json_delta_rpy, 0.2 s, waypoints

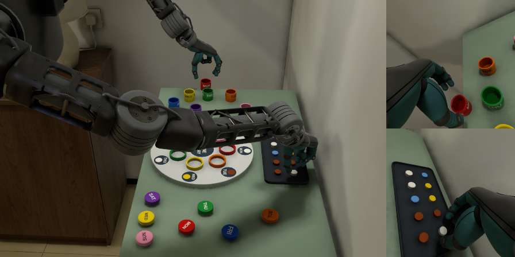R 698 -24 41, 0 0 -100, 70 71 0, 34, tips 15 22 125, 24 71 126, 6 71 125, -10 40 66. L 437 445 63, 0 -1 -100, -91 -42 0, 58, tips 15 -10 124, 24 -84 125, 7 -83 125, -10 -40 66. Base. Camera 493 -952 799, -6 82 -57, 100 7 -1

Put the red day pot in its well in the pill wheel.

{"right": {"position": {"x": 0.0, "y": -0.1, "z": 0.3}, "thumb": {"thumb_x": 0.2, "thumb_y": 0.4, "thumb_z": 0.4}, "index": {"index_x": 0.0, "index_y": -0.3, "index_z": -0.7}, "middle": {"middle_x": 0.0, "middle_y": 0.2, "middle_z": 0.1}, "ring": {"ring_x": 0.0, "ring_y": 0.0, "ring_z": 0.1}}, "left": {"position": {"x": -0.1, "y": 1.5, "z": -12.0}, "grip": 0.51, "thumb": {"thumb_x": 0.0, "thumb_y": -5.0, "thumb_z": 0.0}, "index": {"index_x": 0.0, "index_y": 5.0, "index_z": 0.0}, "middle": {"middle_x": 0.0, "middle_y": 5.0, "middle_z": 0.0}, "ring": {"ring_x": 0.0, "ring_y": 0.0, "ring_z": 0.1}}}
